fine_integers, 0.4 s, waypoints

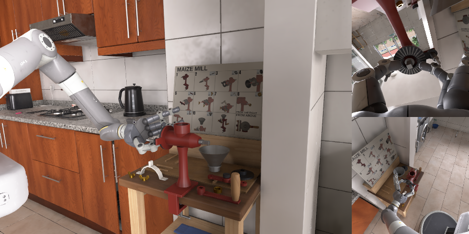R 608 -40 171, 14 -99 0, 89 13 44, 41, tips 0 -33 158, 30 125 157, 0 31 159, -30 125 157. Base. Camera 9 -628 389, 73 66 -18, 66 -75 -4
60795,-3970,17072,13087,9548,-7640,4098,0,-3341,15766,3034,12465,15706,0,3086,15945,-3034,12461,15661,0,0,0

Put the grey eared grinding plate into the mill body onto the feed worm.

60624,-3141,17058,13080,9563,-7636,4287,0,-3371,15787,3034,12412,15756,0,3293,16044,-3034,12470,15651,2,0,-6
